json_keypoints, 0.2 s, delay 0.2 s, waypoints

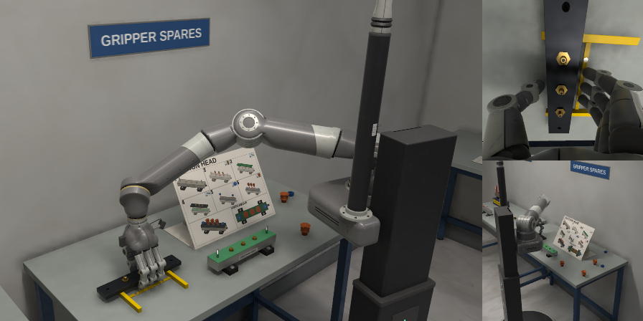R 327 658 884, -3 -1 -100, -96 -27 4, 68, tips 0 -46 176, 30 44 178, 0 44 178, -30 44 178. Base. Camera -958 1033 1799, 81 -46 -37, -48 -88 3
{"arm": {"points": [330.8, 659.9, 1004.2, 368.9, 670.0, 882.7, 284.6, 646.4, 885.9], "thumb": [0.0, -46.4, 175.9], "index": [30.3, 44.2, 177.9], "middle": [0.0, 44.5, 178.2], "ring": [-30.3, 44.4, 178.2]}, "base": [0.0, 0.0, 0.000]}

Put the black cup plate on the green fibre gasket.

{"arm": {"points": [332.7, 659.5, 1004.1, 361.4, 668.0, 882.6, 293.3, 648.8, 885.8], "thumb": [0.0, -33.7, 174.1], "index": [30.3, 34.9, 177.0], "middle": [0.0, 35.0, 177.4], "ring": [-30.3, 35.0, 177.4]}}
